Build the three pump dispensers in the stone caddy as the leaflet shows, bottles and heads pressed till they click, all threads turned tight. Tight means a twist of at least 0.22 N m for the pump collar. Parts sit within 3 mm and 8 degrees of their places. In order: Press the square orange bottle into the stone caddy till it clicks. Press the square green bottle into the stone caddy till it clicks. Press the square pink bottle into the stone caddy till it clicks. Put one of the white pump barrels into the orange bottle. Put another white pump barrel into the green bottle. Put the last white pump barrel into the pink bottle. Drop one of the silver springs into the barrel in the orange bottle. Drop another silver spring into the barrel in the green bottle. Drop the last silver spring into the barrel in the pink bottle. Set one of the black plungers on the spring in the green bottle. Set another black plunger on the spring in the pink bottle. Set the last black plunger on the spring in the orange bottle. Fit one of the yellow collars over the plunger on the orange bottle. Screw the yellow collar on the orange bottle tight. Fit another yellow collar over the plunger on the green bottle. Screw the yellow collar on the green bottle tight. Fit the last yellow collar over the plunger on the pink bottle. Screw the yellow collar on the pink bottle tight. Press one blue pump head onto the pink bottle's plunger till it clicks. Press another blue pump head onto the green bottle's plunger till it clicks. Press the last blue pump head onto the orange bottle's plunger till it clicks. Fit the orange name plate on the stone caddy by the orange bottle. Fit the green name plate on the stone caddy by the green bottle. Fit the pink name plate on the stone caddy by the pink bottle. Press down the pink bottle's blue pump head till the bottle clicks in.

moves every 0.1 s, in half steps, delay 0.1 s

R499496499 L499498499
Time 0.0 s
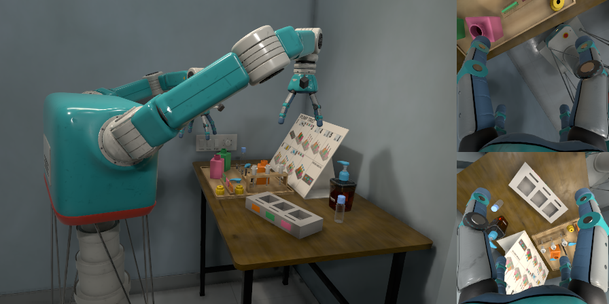C515 R551534483500600500445500583126t500427623i572500623m500572623r428500623e514493422 L471563556500600500554500416126t500573623i573500623m500427623r427500623e419519606

R499492499 L499492499
R497482500e504496499 L499482499e500494500
R496466499e507486496 L497466497e501482499
R497454497e506474497 L497454497e500470497
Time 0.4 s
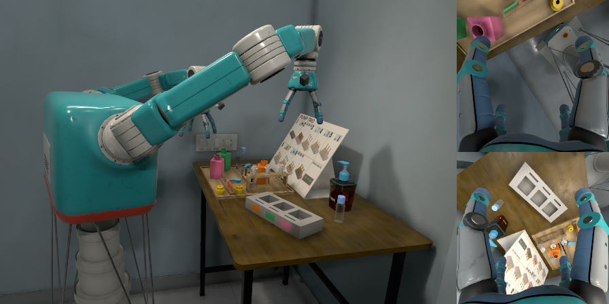C515 R551530483500600500444500583126t500427623i572500623m500572623r428500623e515491421 L471559556500600500554500416126t500573623i573500623m500427623r427500623e419517606

R497446497e504468501 L497448500e499464496
R499444499e503466503 L499444501e499458496
R500448500e501464501 L499448499e499460496
R499452499e501464501 L499452499e499462496
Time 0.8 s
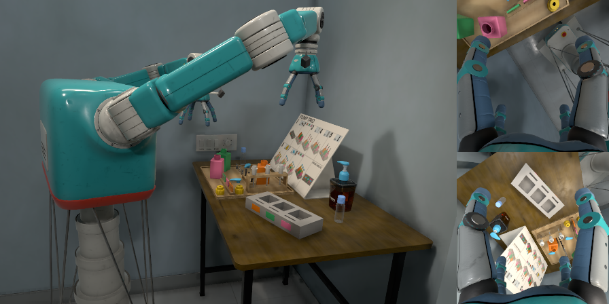C515 R551518483500600500445500583126t500427623i572500623m500572623r428500623e516484422 L471548556500600500554500416126t500573623i573500623m500427623r427500623e419508605

R497452500e501464501 L499452499e497460497
R497454500e501466501 L499454499e497460497
R499460499e501468501 L499458499e499464499
R499462499e503468500 L499462499e499468499
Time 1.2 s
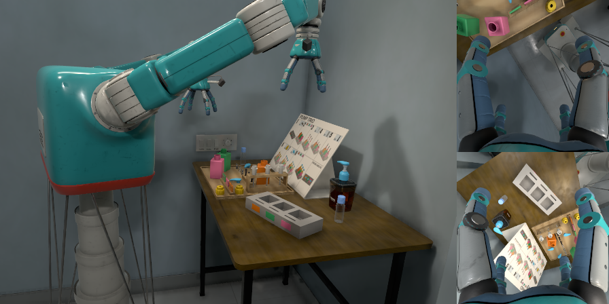C515 R551509483500600500444500583126t500427623i572500623m500572623r428500623e516476423 L471538556500600500554500416126t500573623i573500623m500427623r427500623e419499604

R499458499e503468500 L497458500e499466499
R500458500e504470501 L499458501e499464499
R500470500e506474497 L499470499e500472500
R499484499e506488497 L499486499
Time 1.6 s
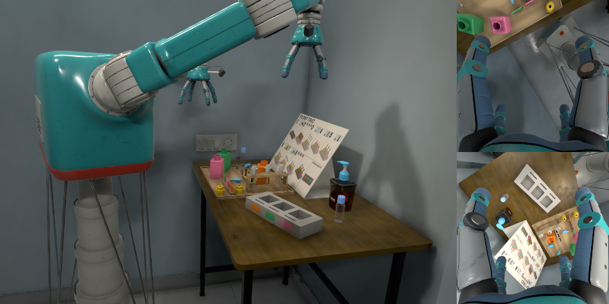C515 R551501483500600500445500583126t500427623i572500623m500572623r428500623e517469423 L471530556500600500555500416126t500573623i573500623m500427623r427500623e418492604

R499494499e504502499
R499498499
hold
L499494499
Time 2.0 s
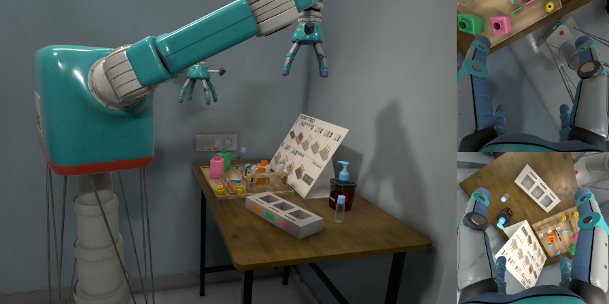C515 R551501483500600500445500583126t500427623i572500623m500572623r428500623e518469423 L471530556500600500554500416126t500573623i573500623m500427623r427500623e418491604

hold
B500500498
B499500492
B497500482
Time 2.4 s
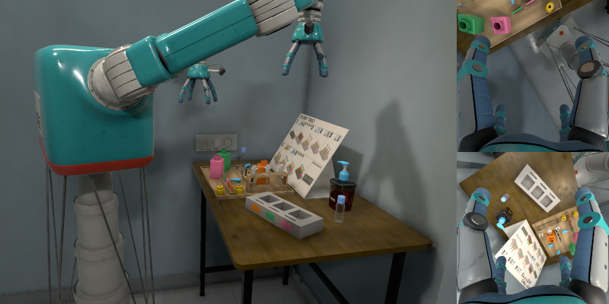C515 R551501482499600500445500584126t500427623i572500623m500572623r428500623e517469422 L472530556500600500554500416126t500573623i573500623m500427623r427500623e419491604

B496500473
B495499466
R499496496 L500498497 B494498458
R500498497 L501498499 B493496450
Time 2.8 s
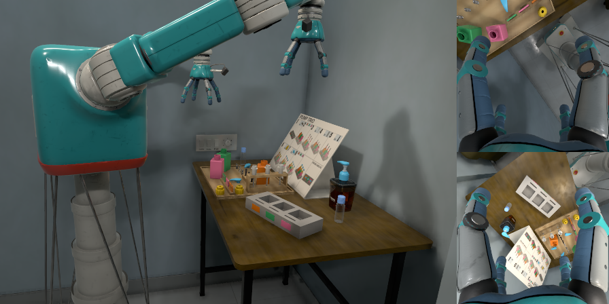C515 R548501467500600500453500588126t500427623i572500623m500572623r428500623e508469411 L476530548500600500546500411126t500573623i573500623m500427623r427500623e429491601

B492495443
R499498499 B492493435
B491492427
L501498499 B490490421
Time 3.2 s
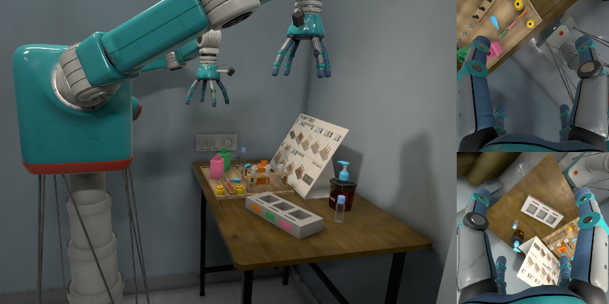C515 R540501443500600500469500595126t500427623i572500623m500572623r428500623e492469394 L483530535500600500530500405126t500573623i573500623m500427623r427500623e445491595

B489488416
R499496499 B488485412
L500498500 B487483407
R499498499 L499498499500502500500 B487480400
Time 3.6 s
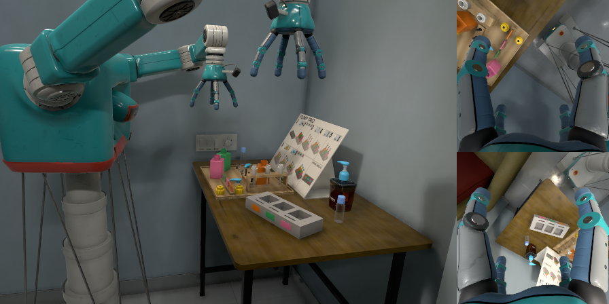C515 R525501415500600500489500599126t500427623i572500623m500572623r428500623e467469377 L488530517500600500510500400126t500573623i573500623m500427623r427500623e464491584

R500498497 B488478397
B489475395
L500498500 B490473396
B492470398
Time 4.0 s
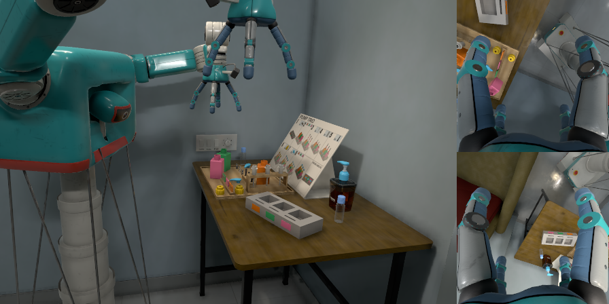C515 R501501388500600500512500599126t500427623i572500623m500572623r428500623e436469364 L489530496500600500486500401126t500573623i573500623m500427623r427500623e481491566

R499498499 B494468401
R500498497500502500500 B495465408
L501498499 B496463419
B497461426
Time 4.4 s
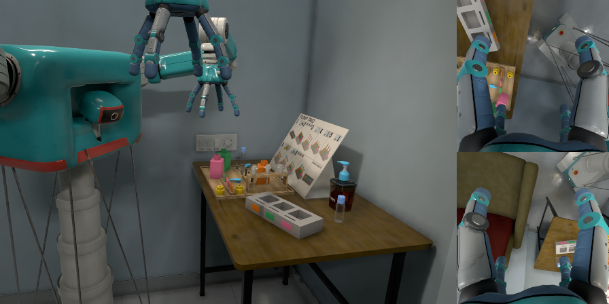C515 R475501367500600500535500594126t500427623i572500623m500572623r428500623e406469359 L487530475500600500464500407126t500573623i573500623m500427623r427500623e495491546

B498458436
R501500499 B498456450
L501498501 B499454464
R503496506 B499453470
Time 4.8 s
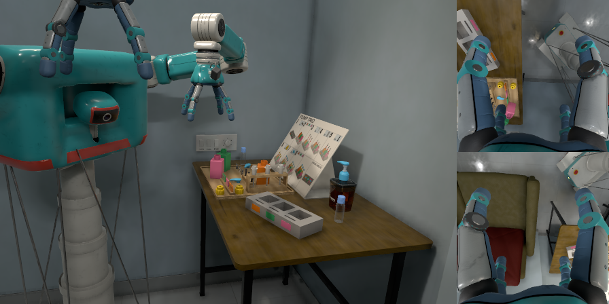C515 R456501357499600500549500587126t500427623i572500623m500572623r428500623e386469359 L485530460500600500449500414126t500573623i573500623m500427623r427500623e503491529

R497494500 L496496501 B499451481
R501500501500498500500 L499498501500498500500 B500450493
hold
R497496500
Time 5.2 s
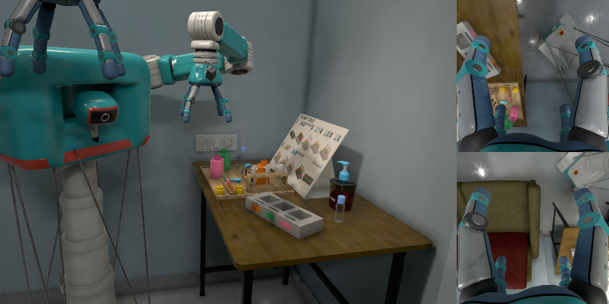C515 R449501353500600500554500584126t500427623i572500623m500572623r428500623e380469359 L483530456500600500445500416126t500573623i573500623m500427623r427500623e506491523

hold
hold
hold
hold
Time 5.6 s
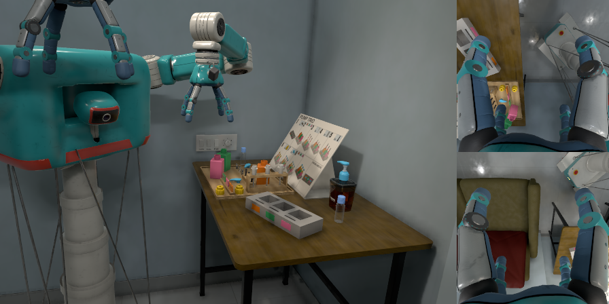C515 R453501355500600500551500586126t500427623i572500623m500572623r428500623e384469359 L484530459500600500448500415126t500573623i573500623m500427623r427500623e505491527

hold
hold
hold
hold
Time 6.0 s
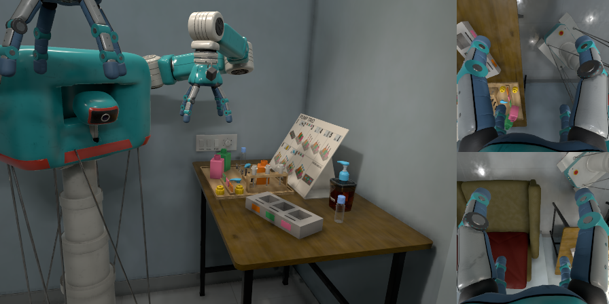C515 R451501354500600500553500585126t500427623i572500623m500572623r428500623e382469359 L484530457500600500447500415126t500573623i573500623m500427623r427500623e506491525

L504486513500498500500t500492500i492500500m500508500r508500500e500482517 B500500500
L514478528t500488500i488500500m500512500r512500500e500466537
L525492555500494500500t500489500i489500500m500511500r511500500
L536514577500490500500t500491499i490500499m500510499r511500499
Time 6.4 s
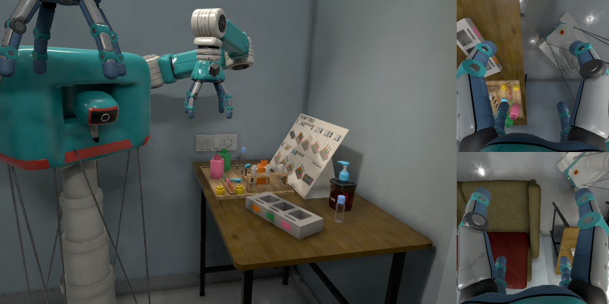C515 R451501354500600500553500585126t500427623i572500623m500572623r428500623e382469359 L487528463500600500449500414110t500562623i562500624m500438624r438500624e506487532

L542530586500488500500t500494500i489500500m500511500r511500500
L543536587500488500500t500495500i489500500m500511500r511500500
L542538586500488500500t500495500i488500500m500512500r512500500
L540538585500488500500t500494500i488500500m500512500r512500500
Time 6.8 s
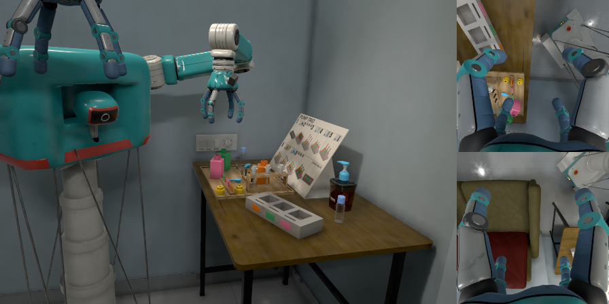C515 R451501354500600500552500585126t500427623i572500623m500572623r428500623e382469359 L497536482500600499457499410090t500554623i549500623m500451623r451500623e507492554

L542538586500488500500t500492500i488500500m500512500r512500500
L542538586500490500500t500491500i488500500m500512500r512500500
L542538586501490499500t500491500i495500500m500505500r505500500
L542536586501488499500t500491500i495500500m500505500r505500500
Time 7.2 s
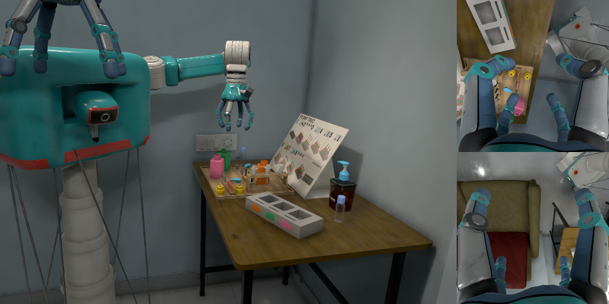C515 R451501354500600500552500585126t500427623i572500623m500572623r428500623e382469359 L506545501500600500464500407067t500544623i537500623m500463623r464500623e501495574

L540536585500488500500t500489500i496500500m500504500r504500500
L542538583500488500500t500497500i493500499m500507499r507500499
L543538584500488500500t500498500i498500500m500502500r502500500
L542538586500488500500t500497499i497500499m500503499r503500499
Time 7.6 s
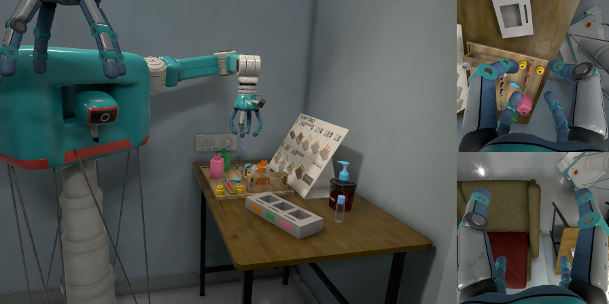C515 R451501354500600500552500585126t500427623i572500623m500572623r428500623e382469359 L516554520500600500473500404055t500537623i532500623m500468623r469500623e493494589

L542536586500488500500t500493498i493500498m500507498r507500498
L545536586501488499500t500499500i499500500m500501500r501500500
L542536583501490499500t500499501i503500501m500497501r497500501
L542538583499490499500
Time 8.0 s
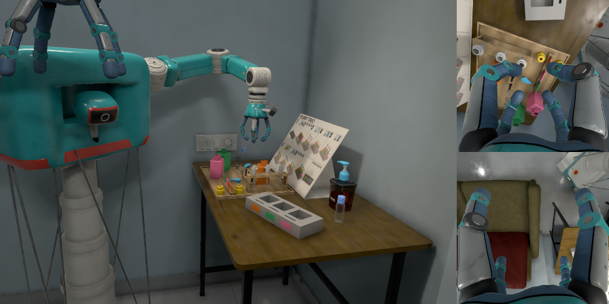C515 R451501354500600500552500585126t500427623i572500623m500572623r428500623e382469359 L526563539500600500482500402050t500533623i530500623m500470623r471500623e485493597

L543538584499488499500
L542538583500488500500
L537544576500488500500
L530546563501490499500
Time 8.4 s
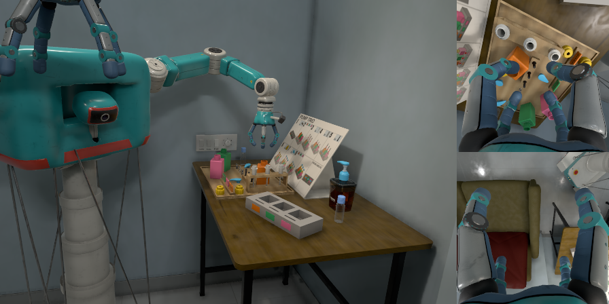C515 R451501354500600500553500585126t500427623i572500623m500572623r428500623e382469359 L535573556500600500491500400051t500533623i532500623m500468623r468500623e482494600

L520542542501494499500
L510534521
L503518508
hold
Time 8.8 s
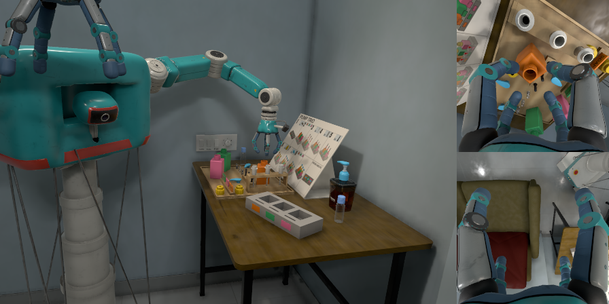C515 R451501354500600500553500585126t500427623i572500623m500572623r428500623e382469359 L538581563500600500493500400051t500533623i532500623m500468623r468500623e483497600

hold
hold
hold
hold
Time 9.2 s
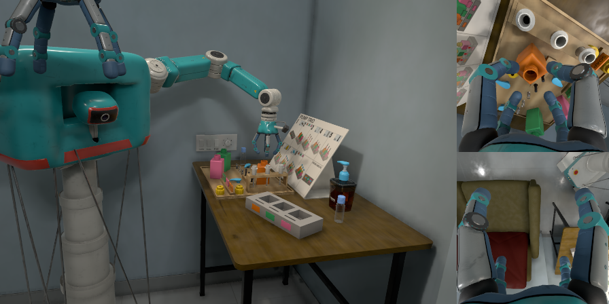C515 R451501354500600500553500585126t500427623i572500623m500572623r428500623e382469359 L538581563500600500493500400051t500533623i532500623m500468623r468500623e483496600

L499494499
hold
hold
hold
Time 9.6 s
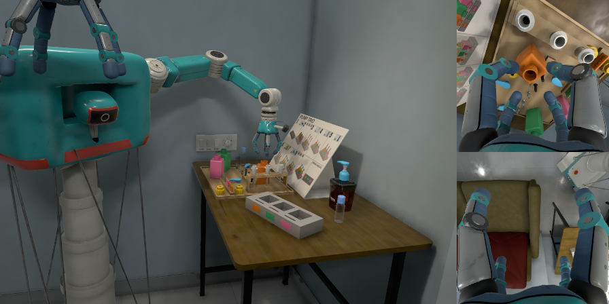C515 R451501354500600500553500585126t500427623i572500623m500572623r428500623e382469359 L538580562500600500493500400051t500533623i532500623m500468623r468500623e483496600

L494512511t500494500i495500500m500505500r505500500
L492528520
L493540518500498500500t500494500i495500500m500505500r505500500
L496544510t500494500i495500500m500505500r505500500
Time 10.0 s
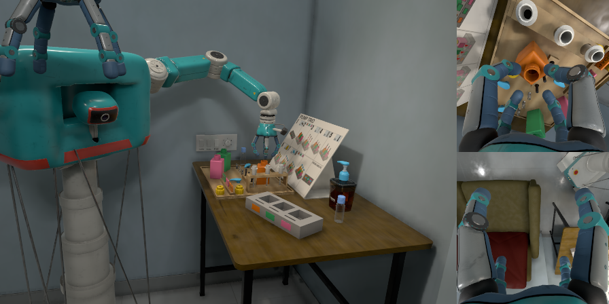C515 R451501354500600500553500585126t500427623i572500623m500572623r428500623e382469359 L537586565500600500494500400041t500527623i528500623m500472623r472500623e483498600

L497538506t500494500i495500500m500505500r505500500
L499526501t500494500i495500500m500505500r505500500
L499512501t500494500i495500500m500505500r505500500
Lt500494500i495500500m500505500r505500500
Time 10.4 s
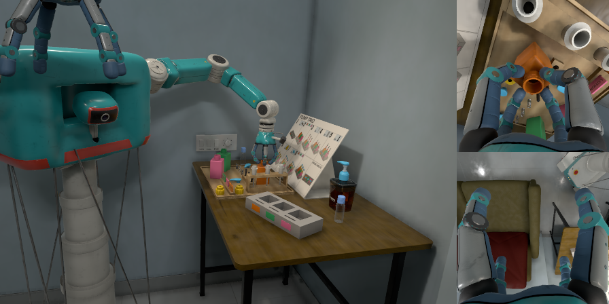C515 R451501354500600500553500585126t500427623i572500623m500572623r428500623e382469359 L537593566500600500494500400029t500520623i523500623m500477623r477500623e484501599

Lt500494500i494500500m500506500r505500500
Lt500498500i494500500m500506500r506500500
Lt500500499i494500499m500501499r506500499
Lt500493497i493500497m500509496r508500497
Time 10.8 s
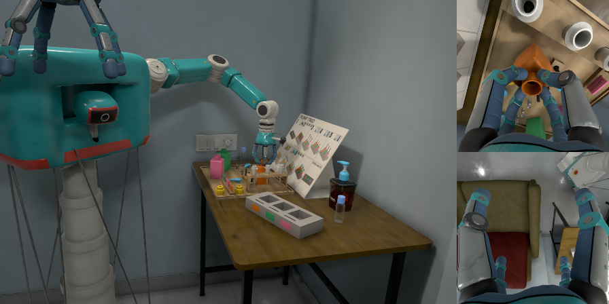C515 R451501354500600500553500585126t500427623i572500623m500572623r428500623e382469359 L537592566500600500494500400024t500517624i518500624m500480624r481500624e484501599

Lt500482490i479500487m500523487r522500487
Lt500474484i467500476m500535476r533500476
Lt500473481i464500472m500538471r536500471
Lt500474482i465500473m500539471r535500472
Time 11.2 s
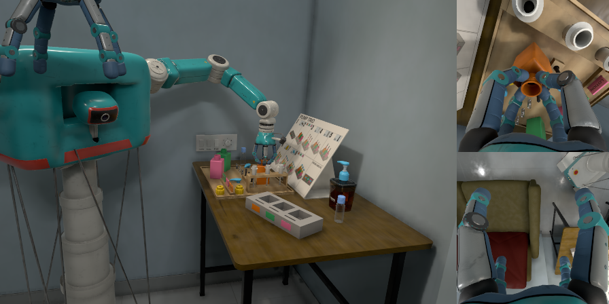C515 R451501354500600500553500585126t500427623i572500623m500572623r428500623e382469359 L537593566500600500494500400020t500514622i516500622m500480623r483500623e484501599

Lr535500473
Lt500475483
L499494501
L497478500500498500500
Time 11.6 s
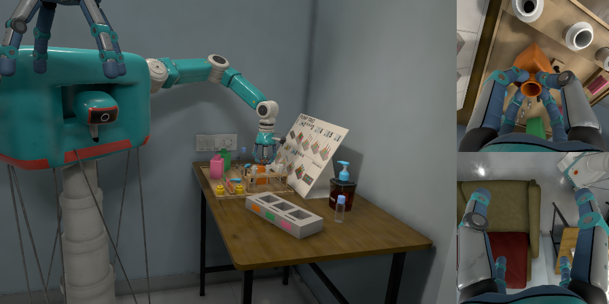C515 R451501354500600500553500585126t500427623i572500623m500572623r428500623e382469359 L537592566500600500494500400020t500514622i516500622m500480623r483500622e484501600

L499456499500496500500
L499430501500490500500
L497410500499482499500
L497400500499478499500
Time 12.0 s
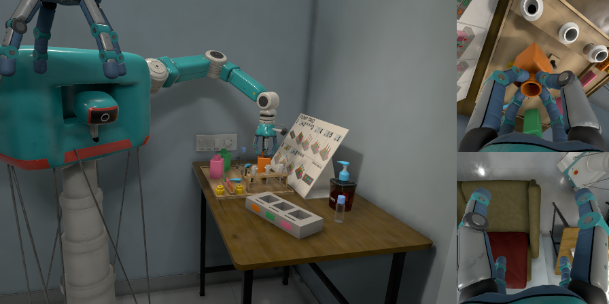C515 R451501354500600500553500585126t500427623i572500623m500572623r428500623e382469359 L537579566501600500502500400020t500514622i516500622m500480623r483500622e481494601

L497400494499478501500
L497414469500478503500
L497438441501476501500
L498472419500476500500
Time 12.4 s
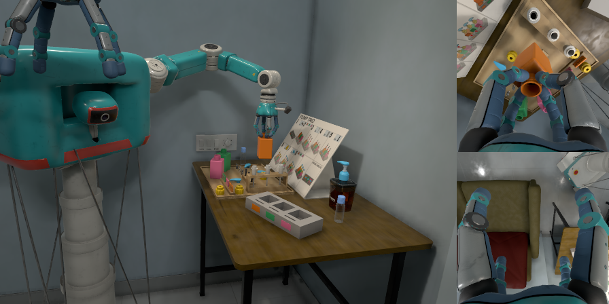C515 R451501354500600500553500585126t500427623i572500623m500572623r428500623e382469359 L537561559500600500520500402020t500514622i516500622m500480623r483500622e480490601

L498502405500478500500i466499473r535499473e544524467
L498514400500478500500i466499473r535499473
L498516397500476500500i466499473r535499473
L495518400500476500500i466499473r535499473
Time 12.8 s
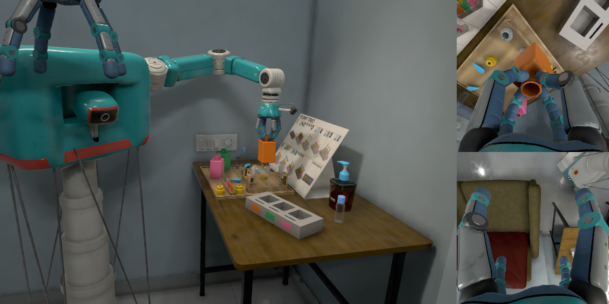C515 R451501354500600500553500585126t500427623i572500623m500572623r428500623e382469359 L536563537500600500537500407020t500514622i516500622m500480623r483500622e490496592

L496518398500476500500i466499473r535499473
L498518402500476500500i466498474m500539470r535498473
L498522402500478500500i466498474r535498473
L498534414500478500500i466498474r535498473
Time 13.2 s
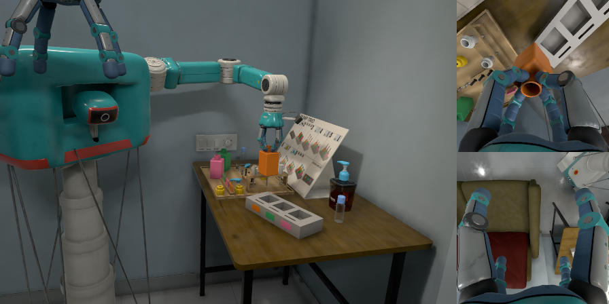C515 R451501354500600500553500585126t500427623i572500623m500572623r428500623e382469359 L536568515500600500553500415020t500514622i516500622m500480623r483500622e500505578

L497544432499480499500i466498474r535498473
L497542460499488499500i466498474r535498473
L498534487500494500500i466498473r535498473
L499520499i466498473r535498473
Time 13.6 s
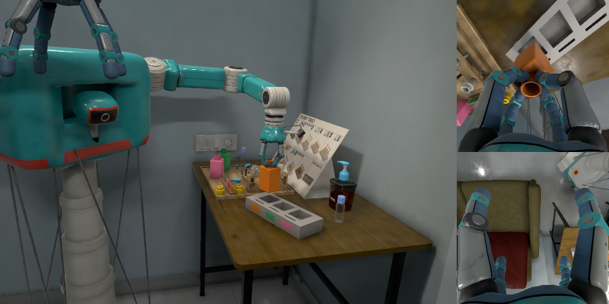C515 R451501354500600500553500585126t500427623i572500623m500572623r428500623e382469359 L535577505500600500561500421020t500514622i516500622m500480623r483500622e504511569

Lt500476484i466498474r535498473
Li466498474r535498473
L499496501i466498474r535498473
Li466498474r535498473
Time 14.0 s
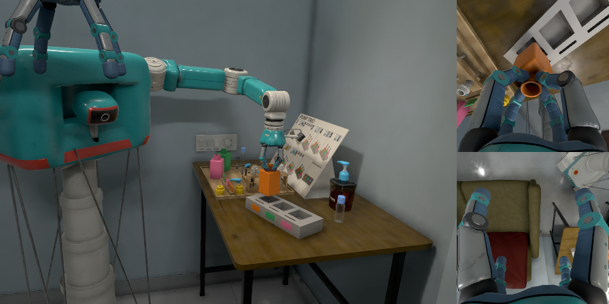C515 R451501354500600500553500585126t500427623i572500623m500572623r428500623e382469359 L535578505500600500561500421020t500514622i516500622m500480623r483500622e504512569

Li466498474r535498473
L500498500501496501500i466497474r535497473
L506500500504492501500i466497474r535497473
L508502500506492503500i466497474r535497473
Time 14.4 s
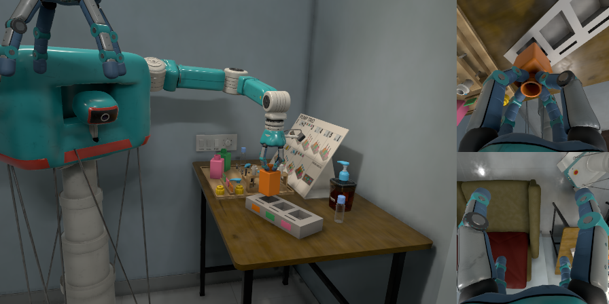C515 R451501354500600500553500585126t500427623i572500623m500572623r428500623e382469359 L536579505499600502564502423020t500514622i516500622m500480623r483500622e504512568

L504502499i466497474r535497473
L500506500i466497474r535497473
L499514501i466497474r535497473
L499522501i466497474r535497473
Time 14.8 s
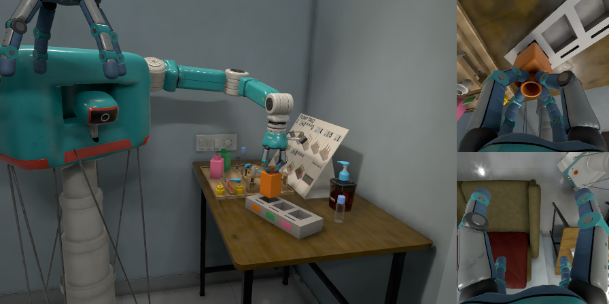C515 R451501354500600500553500585126t500427623i572500623m500572623r428500623e382469359 L537581504498600503565504424020t500514622i516500622m500480623r483500622e505513566

L499524501i466497474m500539469r535497473
L499516501i466497474r535497473
Li466497474m500539470r535497473
Li466497474r535497473
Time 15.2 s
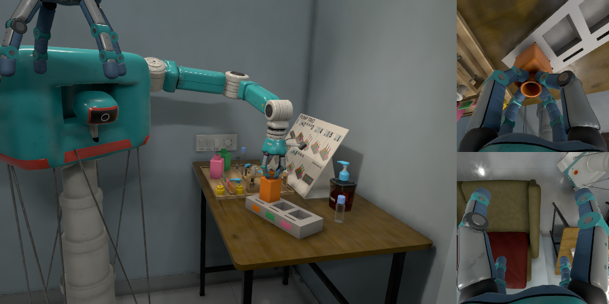C515 R451501354500600500553500585126t500427623i572500623m500572623r428500623e382469359 L537585505498600503565504424020t500514622i516500622m500480623r483500622e505515566

Li466497474r535497473
Li466497474r535497473
Li466497474r535497473
Li466497474r535497473
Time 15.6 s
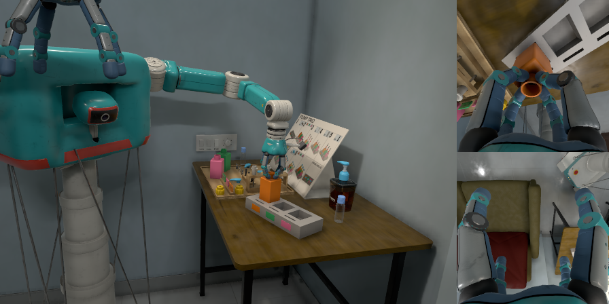C515 R451501354500600500553500585126t500427623i572500623m500572623r428500623e382469359 L537585505498600503565504424020t500514622i516500622m500480623r483500622e505515566

L499498501t500476485i466497474r535497473
Li466497474r535497473
Li466497474r535497473
Li466497474r535497473
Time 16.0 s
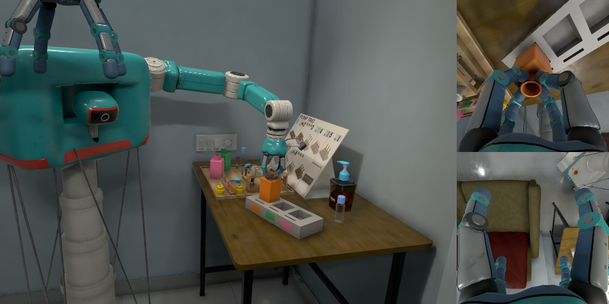C515 R451501354500600500553500585126t500427623i572500623m500572623r428500623e382469359 L537585505498600503565504424020t500514623i516500622m500480623r483500622e505515566

Li466497474r535497473
Li466496474r535497473
L499500501i466496474r535496473
L499502501i466496474r535496473
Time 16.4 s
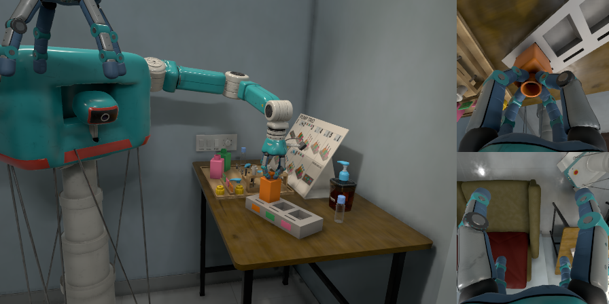C515 R451501354500600500553500585126t500427623i572500623m500572623r428500623e382469359 L537586505498600503565503424020t500514623i516500622m500480623r483500622e505515566

L499508501i466496474r535496473
L499514501i466496474r535496473
L499516501i466496474r535496473e501502496
L499514501i466496474r535496473
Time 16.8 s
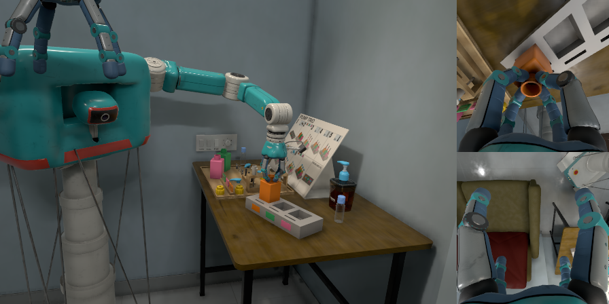C515 R451501354500600500553500585126t500427623i572500623m500572623r428500623e382469359 L537589505498600503565504424020t500514623i516500622m500480623r483500622e505516566

L500512500t500477485i466496474r535496473
L499514501i466496474r535496473
L499512501i466496474r535496473
L499518501i466496474r535496473
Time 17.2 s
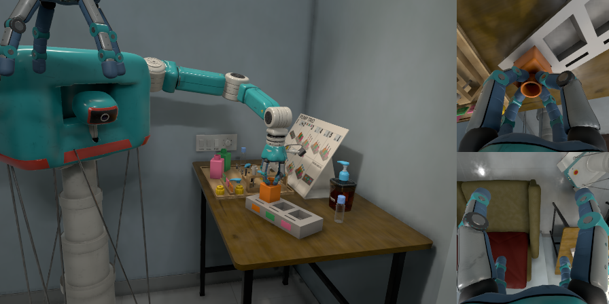C515 R450501354500600500553500585126t500427623i572500623m500572623r428500623e382469359 L537591504498600502565503424020t500514623i516500622m500480623r483500622e505517565

L499524504i466496474r535496473
L499526504t500474481i466500473m500538472
L497528503
L497530503
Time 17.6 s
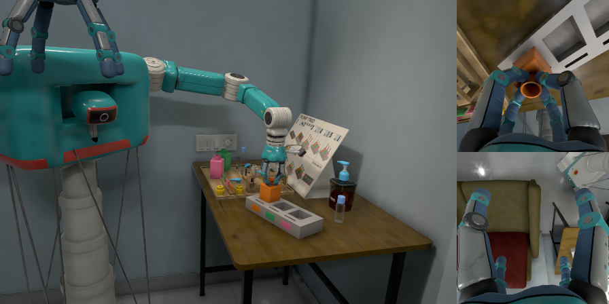C515 R450501354500600500553500585126t500427623i572500623m500572623r428500623e382469359 L536591504499600503565503424019t500512622i516500622m500480623r483500622e505518565

hold
hold
L500518503
L500506503
L500498503
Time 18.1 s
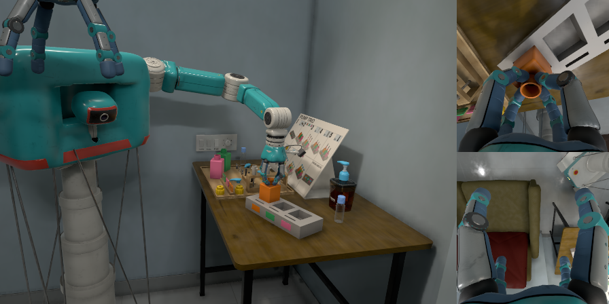C515 R451501354500600500553500585126t500427623i572500623m500572623r428500623e382469359 L536591504498600503565503424020t500513622i516500622m500480623r483500622e505517565

L500494503
L500492503
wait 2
L500494503t500486492i481500489m500522489r520500489
L500496503t500501500i499500500m500501500r501500500
L500494503t500501500i501500500m500499500r499500500
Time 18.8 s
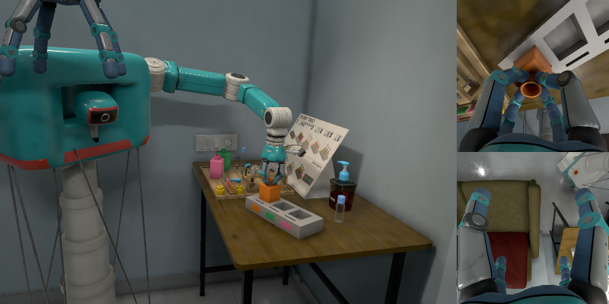C515 R451501354500600500553500585126t500427623i572500623m500572623r428500623e382469359 L536591505498600503565504424022t500514622i517500622m500479624r482500623e505517565

L500490503t500502500i502500500m500498500r498500500
L500472500t500502499i503500499m500497499r498500499
L496452504t500509500i508500500m500493499r494500499
L486442528t500516500i513500500m500487499r486500499
